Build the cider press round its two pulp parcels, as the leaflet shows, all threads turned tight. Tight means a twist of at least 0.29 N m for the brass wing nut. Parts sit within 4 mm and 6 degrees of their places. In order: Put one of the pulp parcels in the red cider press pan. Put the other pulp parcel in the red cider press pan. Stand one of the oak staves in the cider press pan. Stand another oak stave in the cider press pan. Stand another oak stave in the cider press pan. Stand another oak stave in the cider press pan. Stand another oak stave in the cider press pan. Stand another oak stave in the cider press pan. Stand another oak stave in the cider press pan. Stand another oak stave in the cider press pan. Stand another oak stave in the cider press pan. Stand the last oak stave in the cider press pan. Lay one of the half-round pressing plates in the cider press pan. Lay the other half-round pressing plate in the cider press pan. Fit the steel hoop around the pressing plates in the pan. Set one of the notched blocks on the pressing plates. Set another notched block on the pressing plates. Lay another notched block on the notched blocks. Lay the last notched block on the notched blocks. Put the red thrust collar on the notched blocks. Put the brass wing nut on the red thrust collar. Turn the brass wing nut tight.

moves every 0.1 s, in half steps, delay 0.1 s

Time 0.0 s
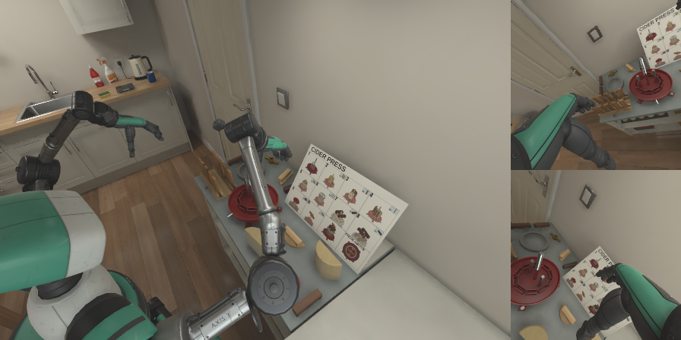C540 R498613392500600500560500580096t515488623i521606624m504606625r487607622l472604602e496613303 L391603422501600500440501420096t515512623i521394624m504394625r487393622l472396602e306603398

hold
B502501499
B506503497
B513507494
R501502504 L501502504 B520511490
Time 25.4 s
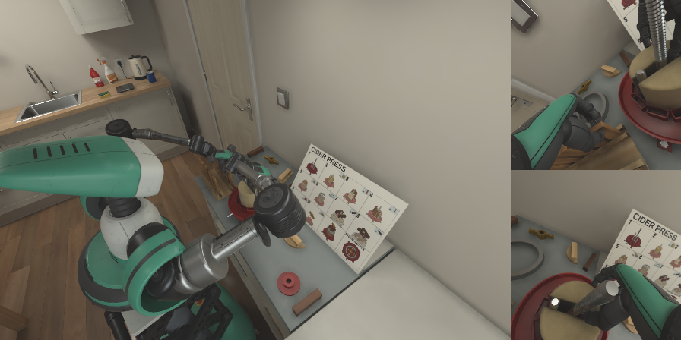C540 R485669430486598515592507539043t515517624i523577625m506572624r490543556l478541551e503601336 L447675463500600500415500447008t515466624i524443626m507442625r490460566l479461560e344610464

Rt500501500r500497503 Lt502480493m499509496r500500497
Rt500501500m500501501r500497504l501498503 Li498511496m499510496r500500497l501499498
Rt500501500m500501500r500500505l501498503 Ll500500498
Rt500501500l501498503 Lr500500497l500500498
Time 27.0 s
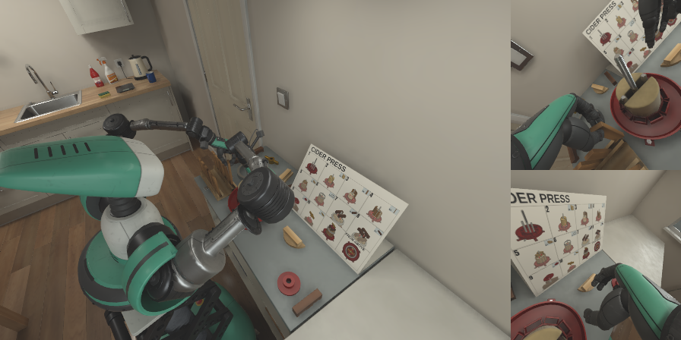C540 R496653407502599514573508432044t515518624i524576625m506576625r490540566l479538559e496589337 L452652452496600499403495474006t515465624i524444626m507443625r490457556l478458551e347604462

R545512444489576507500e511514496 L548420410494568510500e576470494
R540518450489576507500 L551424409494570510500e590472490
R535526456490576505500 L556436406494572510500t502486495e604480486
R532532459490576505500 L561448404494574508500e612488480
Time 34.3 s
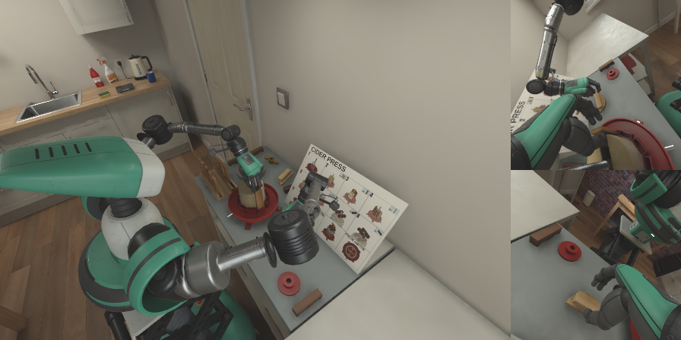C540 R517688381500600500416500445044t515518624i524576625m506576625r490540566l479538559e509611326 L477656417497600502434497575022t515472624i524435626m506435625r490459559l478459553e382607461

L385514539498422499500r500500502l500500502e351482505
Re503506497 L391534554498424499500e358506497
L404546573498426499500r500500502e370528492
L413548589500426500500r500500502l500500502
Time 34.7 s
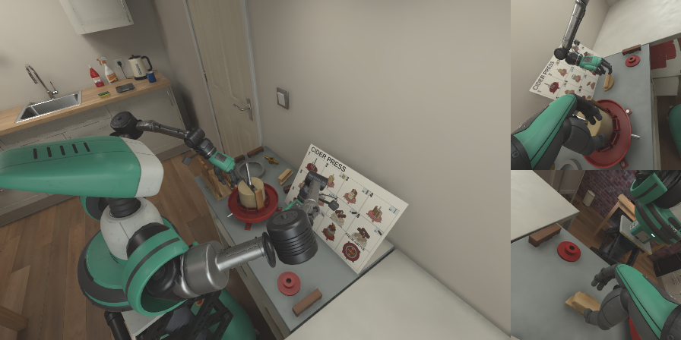C540 R517687381500600500416500445044t515518624i524576625m506576625r490540566l479538559e509611326 L451656423499600500403499526023t515472624i524434626m506434625r490459564l478460557e352603463

L424548601500424500500
L433546606502424501500
L446542601502428501500r500501501l501501501
L459538586503438503500t500498500i500504499m500502500
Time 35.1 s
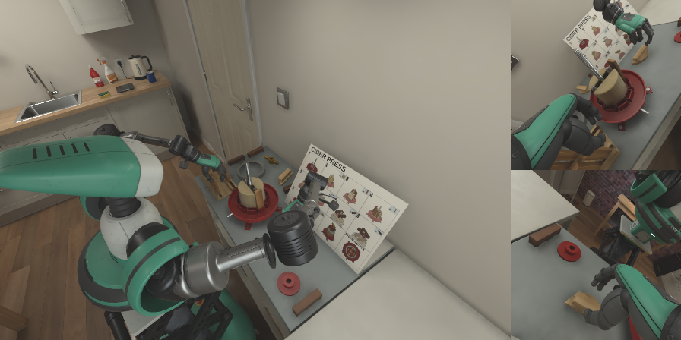C540 R517688381500600500416500445044t515518624i524576625m506576625r490540566l479538559e509612326 L438664438501600499402501481023t515472624i524434626m506434625r490459565l478460559e331614460

L473542556503462503500t500496500i500506499m500504500
L487542531t500496500i500506500
L495532512t500496500m500504500
L499514504t500496500i500504500m500504500
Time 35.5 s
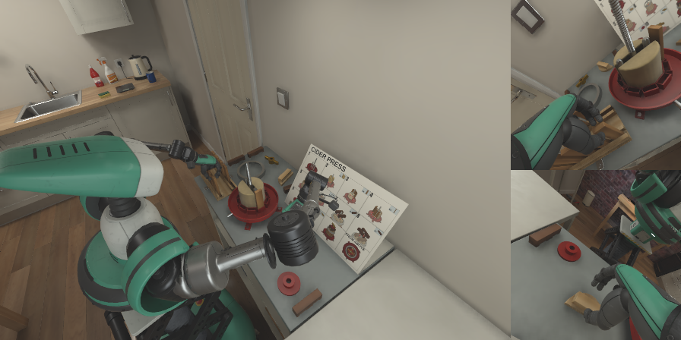C540 R517687381500600500416500445044t515518624i524576625m506576625r490540566l479538559e509611326 L430672452501600499414501449017t515470624i524438625m506437625r490460566l479461560e325620458

Li500504500m500504500
Lt500496500m500504500
Lt501500500i500501500m500501500
Lt501493498i499503499m500502499r500500499l500499499
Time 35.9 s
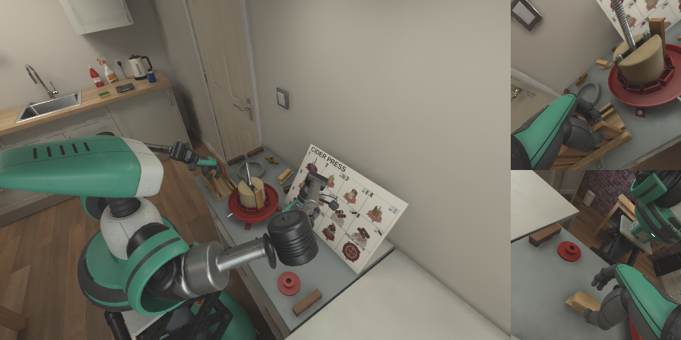C540 R517687381500600500416500445044t515518624i524576625m506576625r490540566l479538559e509611326 L430675453501600500414501449009t515466624i524442626m506442625r490460566l479461560e326620458

Lt502485495i498507497m500506497r500500497l500500497
Lt502479492i498510496m500508496l501500497
Lm500508496r500500497l501500497
Li498511496m499509496r500500497l501499497
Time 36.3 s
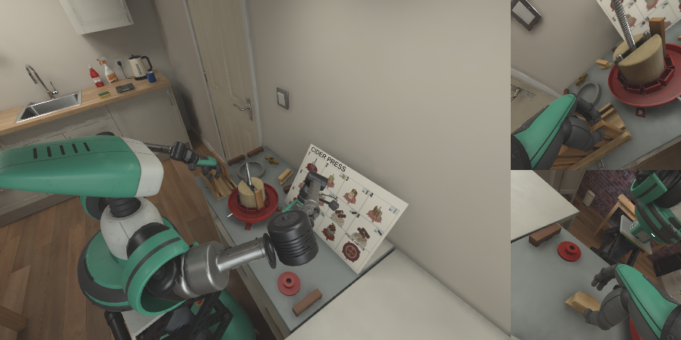C540 R517688381500600500416500445044t515518624i524576625m506576625r490540566l479538559e509611326 L430675453501600500414500449006t515464624i523443625m506442625r490460564l479461558e326620458

Lm499509496r500500497
L498490499r500500497l500500498
L500464500r500500497l500500498
L512440502497502500500
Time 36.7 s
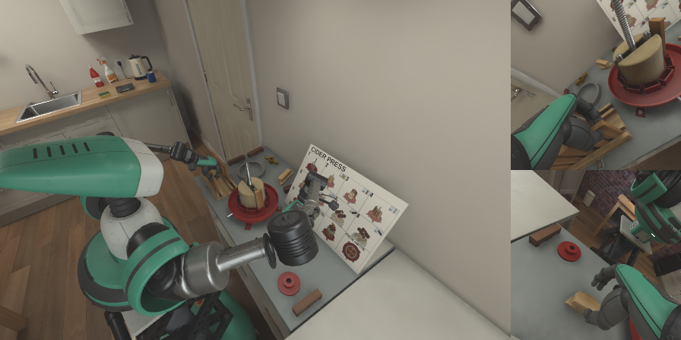C540 R517688381500600500416500445044t515518624i524576625m506576625r490540566l479538559e509611326 L430674453500600500414500449006t515464624i524443625m506443625r490460560l479460555e326620458

L549434507496512502500r500499497l500499498e548452515
L586444510496520505500e587432524
L616454512495528506500e615428525
L627462508494530508500e626440518
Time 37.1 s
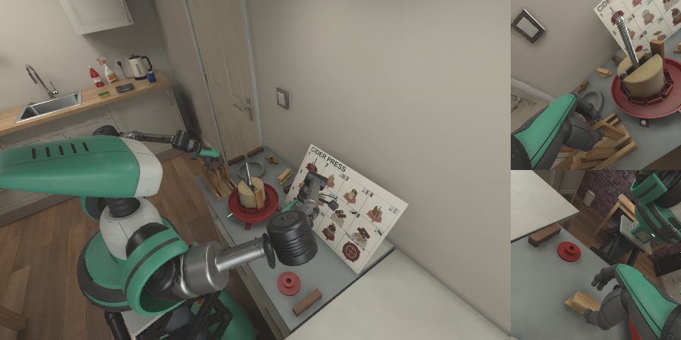C540 R517687381500600500416500445044t515518624i524576625m506576625r490540566l479538559e509611326 L438663455499600498411498455006t515464624i524443625m506443625r490459557l479460552e334612461

L631464507492532506500r499499499l500499499e631454509
L629470500493532505500
L631478494495534506500
L632486487496536505500t501481493r500498499
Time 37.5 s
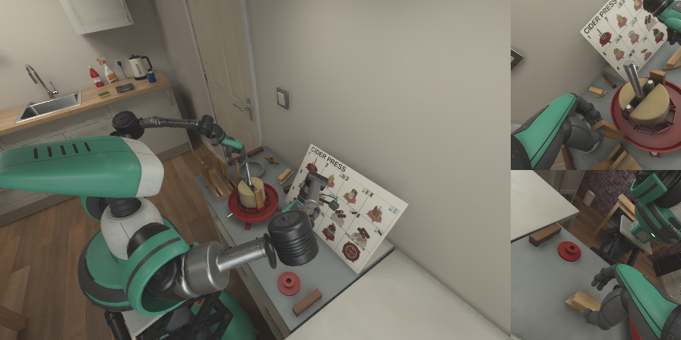C540 R517688381500600500416500445044t515518624i524576625m506576625r490540566l479538559e509612326 L463656457493600494404491475006t515464624i524443625m506443625r490459556l478459551e360602463

L632498478496538505500
L626508466496542505500e643528462
L619514449496548507500e642532442
L604512428498548509500e636530427
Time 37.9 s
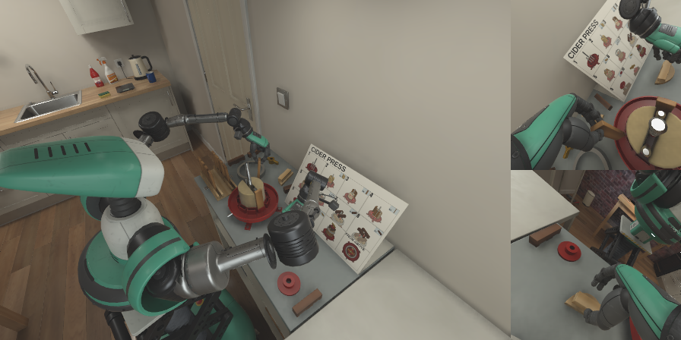C540 R517688381500600500416500445044t515518624i524576625m506576625r490540566l479538559e509612326 L489654453486599494401486501006t515464624i523443625m506443625r490457556l478459551e389605458

L570506402498540514500
L534496387497532519500
L497494395499522520500
L477498420498516514500
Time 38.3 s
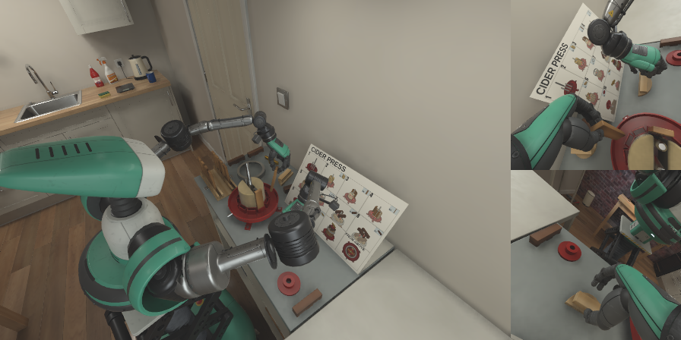C540 R517688381500600500416500445044t515518624i524576625m506576625r490540566l479538559e509612326 L504655436475597497407477529006t515464624i523443625m506443625r490457556l478459551e412609444

L474514457499508507500
L480526483e488500514
L488524498
hold
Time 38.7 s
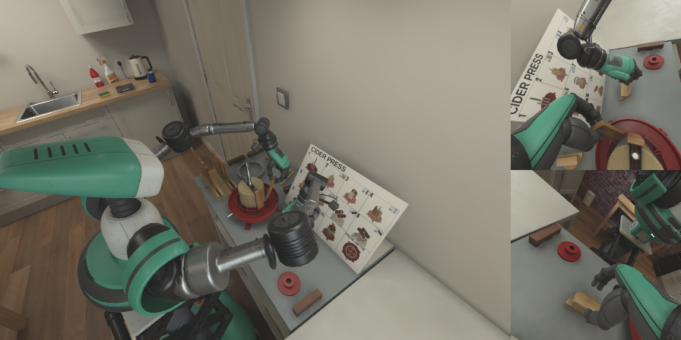C540 R517687381500600500416500445044t515518624i524576625m506576625r490540566l479538559e509612326 L500658425469595499411471536006t515464624i523443625m506443625r490457556l478459551e412609443

hold
hold
L500498500
hold
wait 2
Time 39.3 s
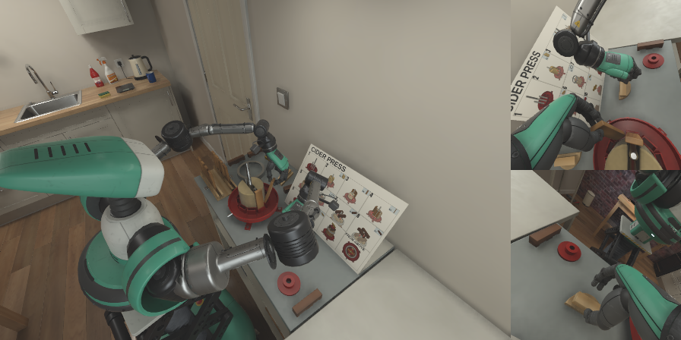C540 R517688381500600500416500445044t515518624i524576625m506576625r490540566l479538559e509612326 L500659425469595499411471536006t515464624i523443625m506443625r490457556l478459551e412609444

hold
L500500503502498501500
L500504506503498503500
L500508506
L499510502
L502508501
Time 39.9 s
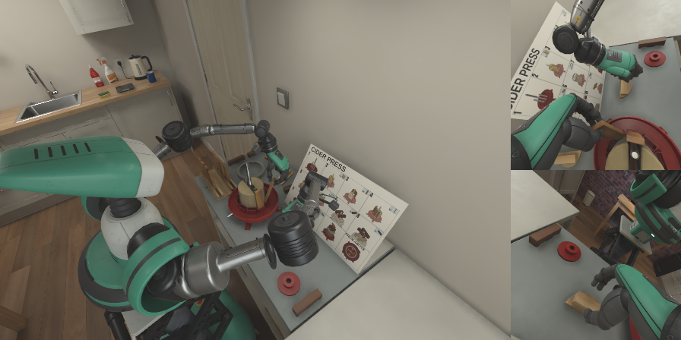C540 R517688381500600500416500445044t515518624i524576625m506576625r490540566l479538559e509612326 L500660426468595500411470535006t515464624i523443625m506443625r490457556l478459551e412609443

L506506502
L510504503
L510502503
L503500503500500497500
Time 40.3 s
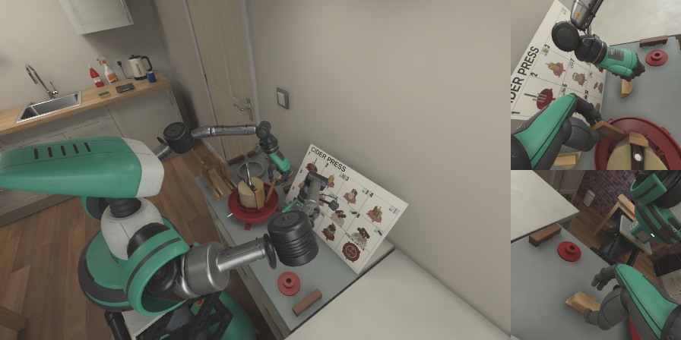C540 R517687381500600500416500445044t515518624i524576625m506576625r490540566l479538559e509612326 L501661426468595500411470535006t515464624i523443625m506443625r490457556l478459551e413610442

L496496502501500493500
L489494501502502488500
L486494501500502487500
L484498500499500489500
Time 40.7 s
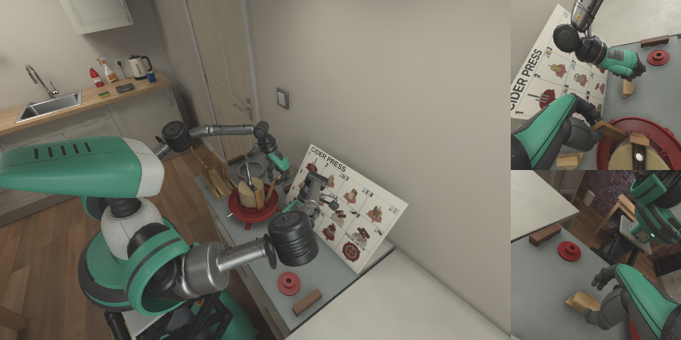C540 R517688381500600500416500445044t515518624i524576625m506576625r490540566l479538559e509612326 L501661427471596500410473535006t514464624i523443625m506443625r490457556l478459551e411610445

L486498501499500489500
L486500501499502489500
L486498501499502489500
L484500500499500489500
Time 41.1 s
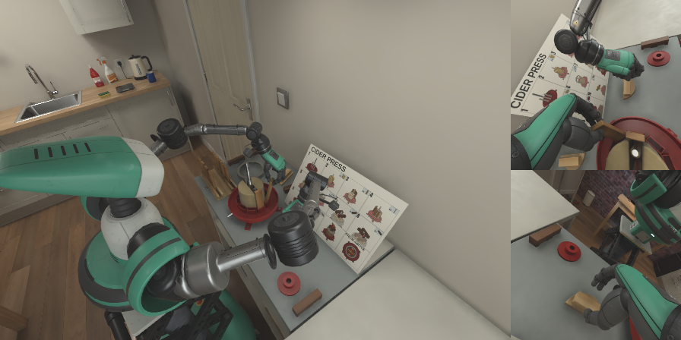C540 R517688381500600500416500445044t515518624i524576625m506576625r490540566l479538559e509612326 L498661427480598500408482536006t514464624i523443625m506443625r490457556l478459551e405609450

L486500501499500489500
L486502501499500489500
L486502501499500489500e473494516
L484502500501500490500
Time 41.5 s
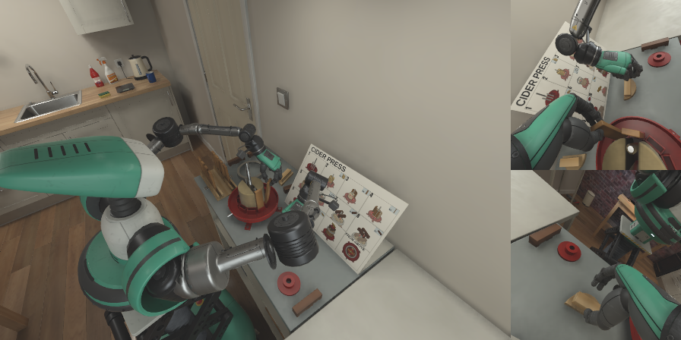C540 R517688381500600500416500445044t515518624i524576625m506576625r490540566l479538559e509612326 L496661427487599500407488536006t514464624i523443625m506443625r490457556l478459551e399609454

L486500498501500490500
L487504497501502493500
L488506498501502493500
L490508499502500494500
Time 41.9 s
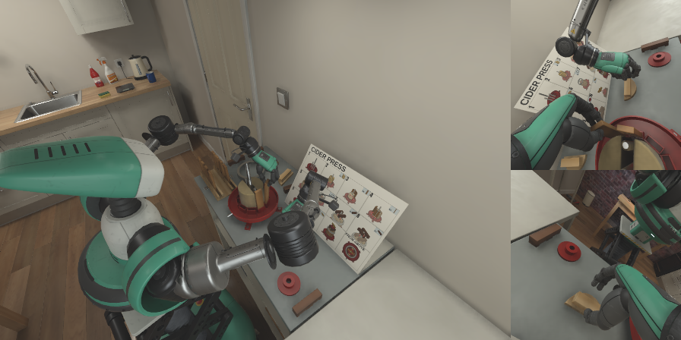C540 R517687381500600500416500445044t515518624i524576625m506576625r490540566l479538559e509612326 L493661427494600500407494536006t514464624i523443625m506443625r490457556l478459551e394608457

L491508498501500496500
L493508496500500497500
L497510497
L498512499
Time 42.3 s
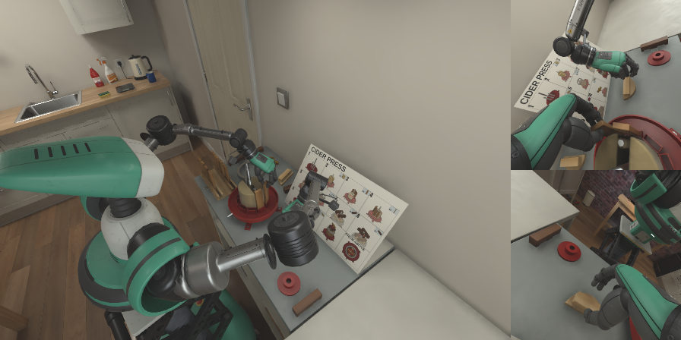C540 R517687381500600500416500445044t515518624i524576625m506576625r490540566l479538559e509612326 L491663426497600501407497536006t514464624i523443625m506443625r490457556l478459551e391609458

L500512500
L498510499
L498506499
hold
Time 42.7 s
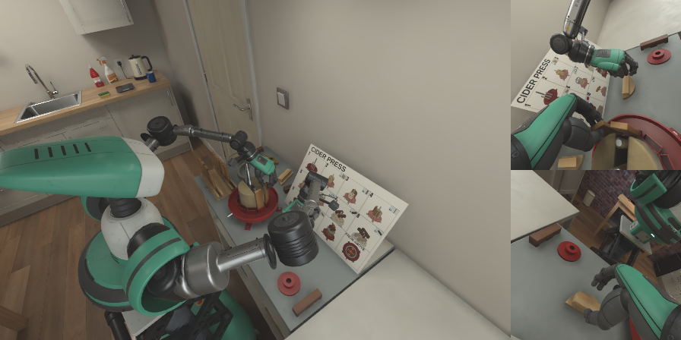C540 R517688381500600500416500445044t515518624i524576625m506576625r490540566l479538559e509612326 L491666426497600501407497536006t515464624i523443625m506443625r490457556l478459551e391610459

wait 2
L500500500t501489497i499507498m500505498
Lt500498500i500501500m500501500
L500502500t500501500i500499500m500499500
Lt500501500i500498500m500498500
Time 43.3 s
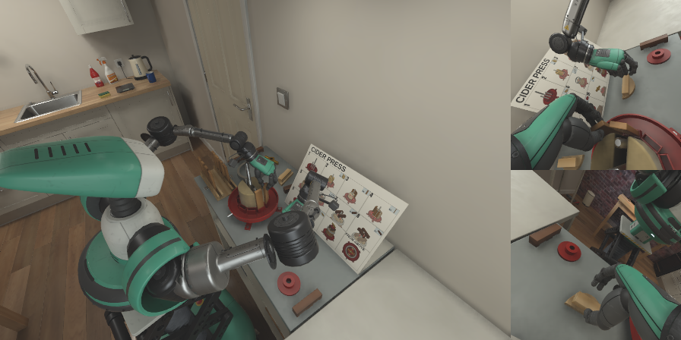C540 R517687381500600500416500445044t515518624i524576625m506576625r490540566l479538559e509612326 L491666426497600501407497536009t515466624i524442626m506442625r490457556l478459551e391610459

L500500500t500501499i500498499m500498499
L502494501t500499500i500501500m500501500
L502472507500498500500t500503499i500497500m500497500
L503450518501492498500t500507500i500493500m500494500r500502504l500500503
L500444555500476497500m500493500l500501503e479472503
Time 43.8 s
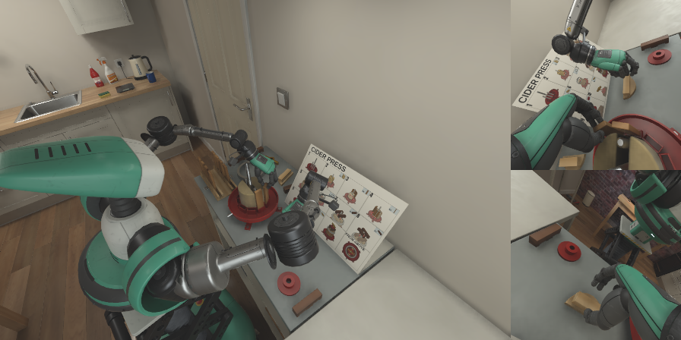C540 R517688381500600500416500445044t515518624i524576625m506576625r490540566l479538559e509612326 L492663427497600501407497535012t515467624i524440625m506440625r490457556l478459551e391610458

L490460589500458497500i500495500r500502507l501502506e462472507
L460486605500446497500t500501500r500500504l500501503e436474516
L430512598501444498500r500500503l500500503e414480521
L407526584501450498500r500500502l500500502e401486521
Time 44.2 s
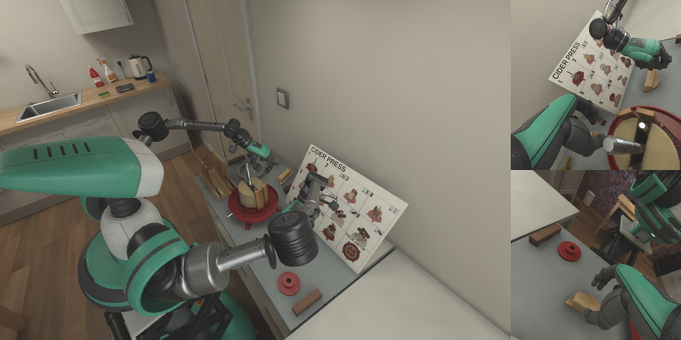C540 R517688381500600500416500445044t515518624i524576625m506576625r490540566l479538559e509612326 L487657443499600500400499507024t514473624i524434625m506434625r490459562l478460556e384605460

L398538570501454498500r500500502
L394540562501456498500r500500502
L394538562500454500500r500500502l500500501
L392534565502460501500
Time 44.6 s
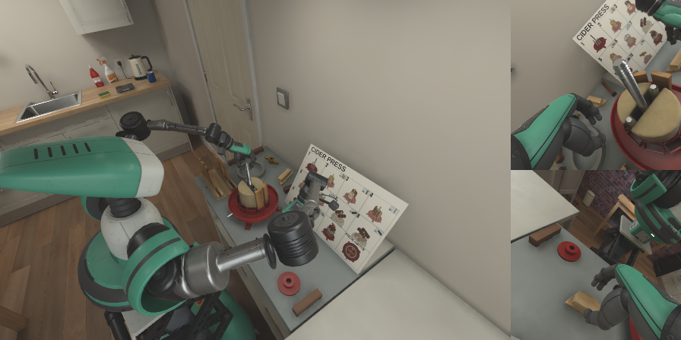C540 R517687381500600500416500445044t515518624i524576625m506576625r490540566l479538559e509612326 L467664457501600500403501475024t515473624i524434625m506434625r490459565l478460558e363604464

L395528568502466501500r500501501e398530497
L400520567502470501500e404526489
L413514562500472500500t500498500i500503500m500502500l501501501
L442524543500482500500t500496500i500505500m500504500
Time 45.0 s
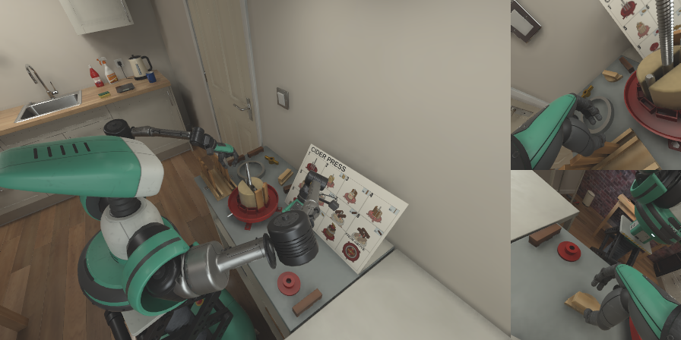C540 R517687381500600500416500445044t515518624i524576625m506576625r490540566l479538559e509612326 L447670470501600500412501453024t515473624i524434625m506434625r490460566l478460559e343610463

L472532521
L492528506t500497500i500505500m500504500
L499512502t500497500i500505500m500504500
Li500505500m500504500
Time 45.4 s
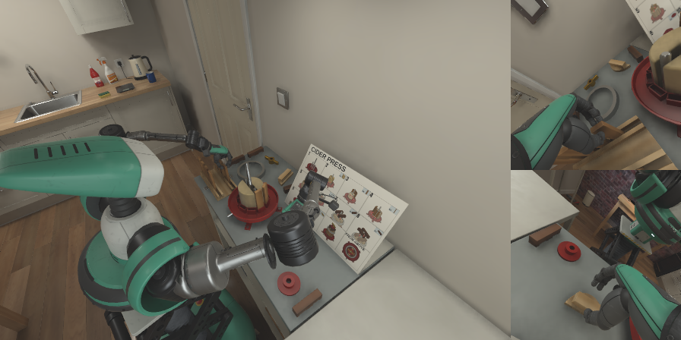C540 R517688381500600500416500445044t515518624i524576625m506576625r490540566l479538559e509612326 L441675474501600500415501448015t515469624i524440625m506439625r490460566l479461560e336614462

Lt500497500m500504500
Lt500497500m500504500
Lt500501500m501500500
Lt501493498i499505498m500502498r500500499l500500499
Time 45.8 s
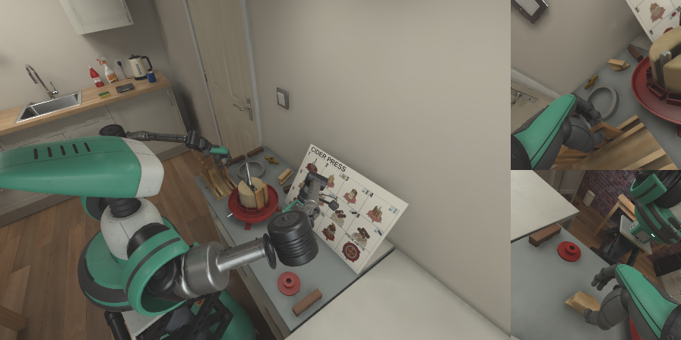C540 R517687381500600500416500445044t515518624i524576625m506576625r490540566l479538559e509612326 L441675474501600500415501448009t515467624i524443626m506442625r490460566l479461560e336614462

Lt502485495i498508497m500506497r500500497l500500497
Lt503479493i498510496m499509496l501500497
Lt502481493r500500497
L500492500t502481493i498511496r500500497l501499497
L501466498m500509496
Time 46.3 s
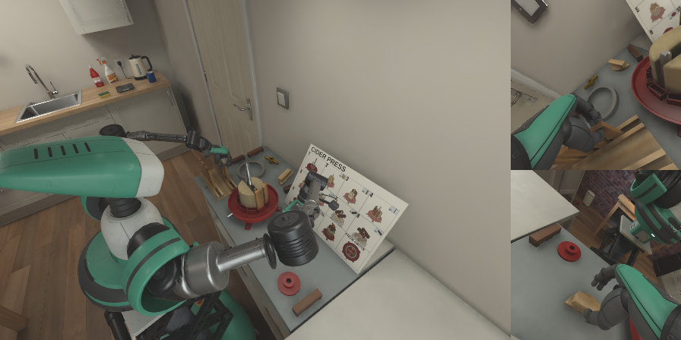C540 R517688381500600500416500445044t515518624i524576625m506576625r490540566l479538559e509612326 L441675474501600500415501448006t515465624i524444625m506444624r490460563l479461557e336614462

L510440495r500500497
L541432483499500502500r500500497l500500498
L578442470497502503500e582444509
L608456460496504505500r500499497l500500498e614440508
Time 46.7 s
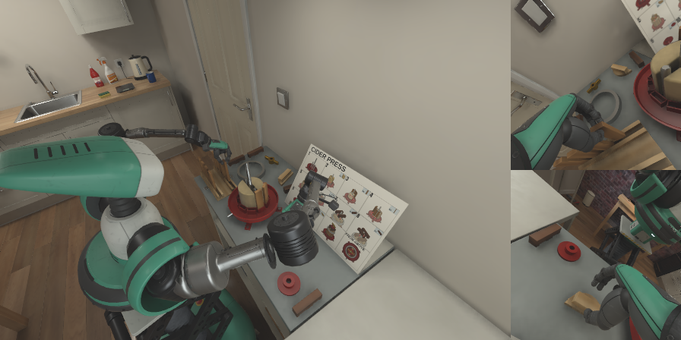C540 R517687381500600500416500445044t515518624i524576625m506576625r490540566l479538559e509612326 L444666473501600500415501448006t515465624i524445625m507444625r490460560l479460554e338611462

L619464457495508506500e623448500
L621470454492516506500e629466494
L621474454491522508500r499499499l500499499e629482487
L620476452489522509500e632494478
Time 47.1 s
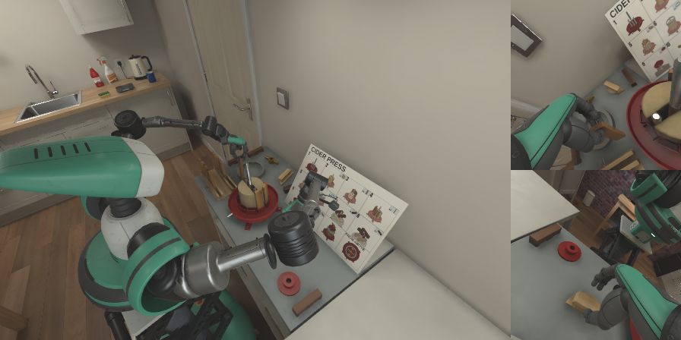C540 R517688381500600500416500445044t515518624i524576625m506576625r490540566l479538559e509612326 L466658465496600496412495453006t515465624i524445625m507444625r491459557l479460552e362601463

L621482448489522509500e632504468
L617484440488520511500r500498499l500499499e635510455
L607488433485518514500e630514443
L575500427483514520500
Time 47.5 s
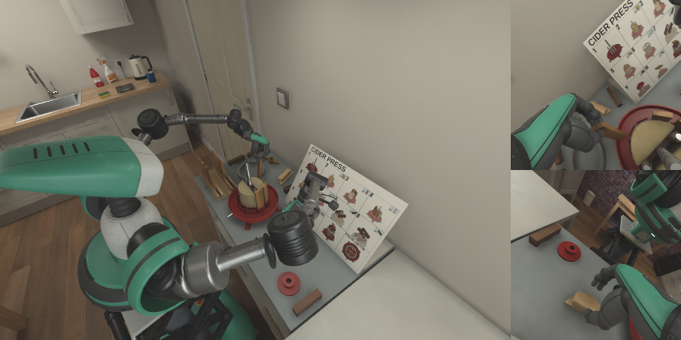C540 R517688381500600500416500445044t515518624i524576625m506576625r490540566l479538559e509611326 L487654457489599491407486466006t515465624i524445625m507444625r490459557l478459551e389601457

L544510430484510518500
L513526451490504512500
L497530476
L492522494
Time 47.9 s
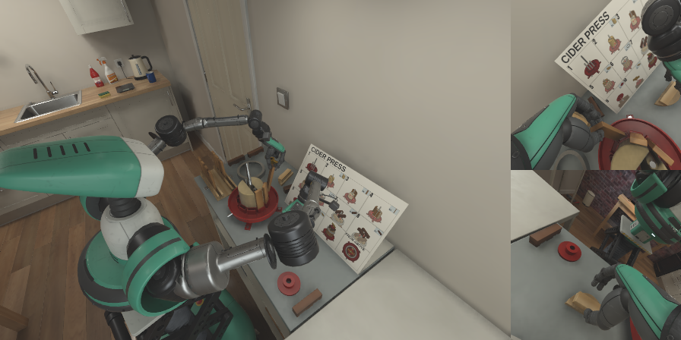C540 R517688381500600500416500445044t515518624i524576625m506576625r490540566l479538559e509611326 L500656442474595481407470477006t515465624i524445625m507444625r490457556l478458551e406605447

hold
hold
hold
hold
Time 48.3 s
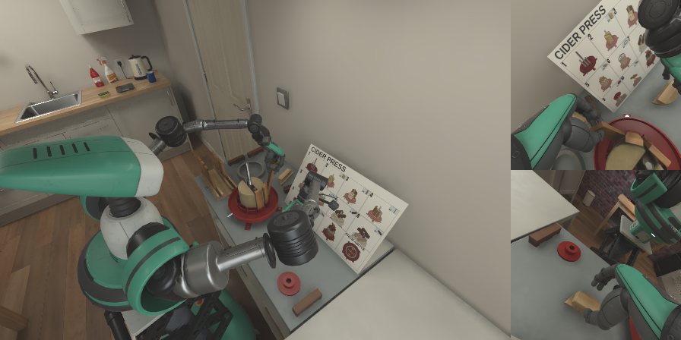C540 R517687381500600500416500445044t515518624i524576625m506576625r490540566l479538559e509611326 L499659441474595481407470477006t515465624i524445625m507444625r490457556l478458551e405606448

hold
L499498504
hold
hold
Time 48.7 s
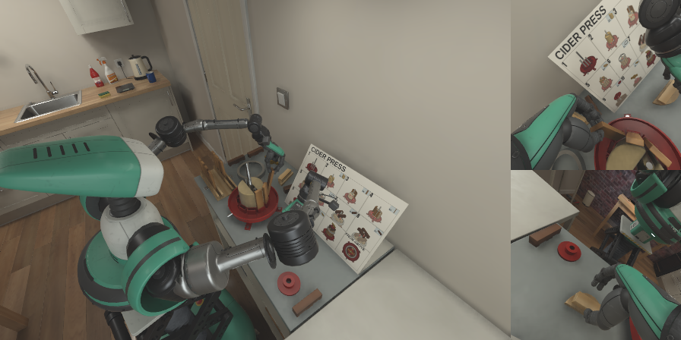C540 R517688381500600500416500445044t515518624i524576625m506576625r490540566l479538559e509611326 L499659441474595481407470477006t515465624i524445625m507444625r490457556l478458551e405606448

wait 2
L497502500504494501500
L496504502507490501500
L496508502
L497510500
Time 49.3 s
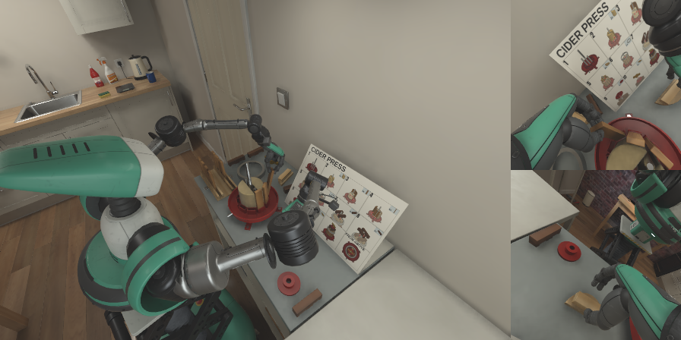C540 R517688381500600500416500445044t515518624i524576625m506576625r490540566l479538559e509611326 L499659442475595482408471473006t515465624i524445625m507444625r490457556l478458551e405605448

L500508503
L503506505
L506504508
L506502508
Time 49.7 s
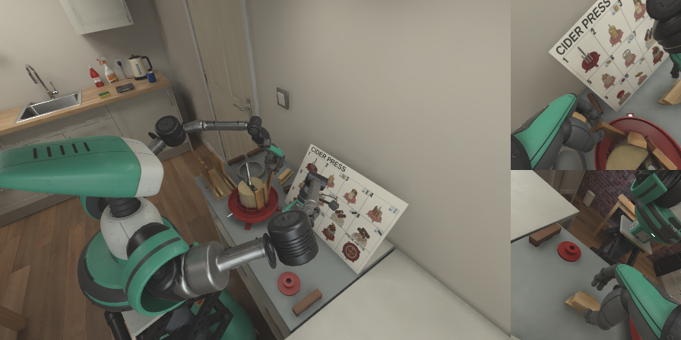C540 R517688381500600500416500445044t515518624i524576625m506576625r490540566l479538559e509611326 L499661442475595483409471472006t515465624i524445625m507444625r490457556l478458551e405606449

L502500504501500498500
L496496499504500495500
L491494495506500492500
L487494494506500490500e477480512
